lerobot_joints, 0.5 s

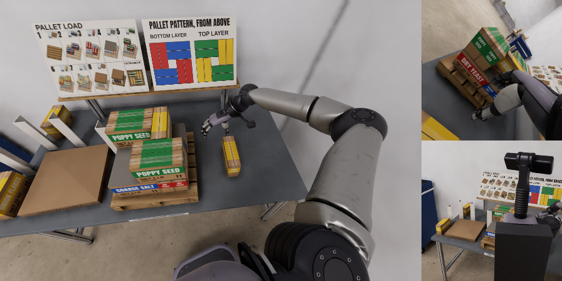R joints 106 64 59 89 -43 -53 -71, 501 -214 271, 2 6 -100, 27 96 6, 75, tips 13 -5 105, 17 83 105, 3 83 105, -11 83 102. Torso joints 782. Base. Head -23 53. Camera 119 -31 787, 56 -23 -80, -39 -92 0
{"j1.pos": 105.6, "j2.pos": 64.1, "j3.pos": 59.2, "j4.pos": 89.1, "j5.pos": -42.8, "j6.pos": -53.3, "j7.pos": -71.2, "grip.pos": 93, "thumb_x.pos": 13.0, "thumb_y.pos": -4.6, "thumb_z.pos": 104.5, "index_x.pos": 17.3, "index_y.pos": 82.6, "index_z.pos": 105.1, "middle_x.pos": 3.2, "middle_y.pos": 82.9, "middle_z.pos": 105.1, "ring_x.pos": -10.7, "ring_y.pos": 82.9, "ring_z.pos": 102.4, "t1.pos": 782.5, "forward.pos": 0.0, "left.pos": 0.0, "turn_left.pos": 0.0, "pan.pos": -22.9, "tilt.pos": 52.8}

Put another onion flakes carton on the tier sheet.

{"j1.pos": 91.6, "j2.pos": 61.6, "j3.pos": 57.9, "j4.pos": 70.8, "j5.pos": -35.2, "j6.pos": -54.6, "j7.pos": -92.0, "grip.pos": 93, "thumb_x.pos": 13.1, "thumb_y.pos": -4.5, "thumb_z.pos": 104.5, "index_x.pos": 17.3, "index_y.pos": 83.1, "index_z.pos": 104.9, "middle_x.pos": 3.1, "middle_y.pos": 82.7, "middle_z.pos": 105.1, "ring_x.pos": -10.7, "ring_y.pos": 83.2, "ring_z.pos": 102.4, "t1.pos": 782.5, "forward.pos": 0.1, "left.pos": 0.1, "turn_left.pos": 0.0, "pan.pos": -22.9, "tilt.pos": 52.8}
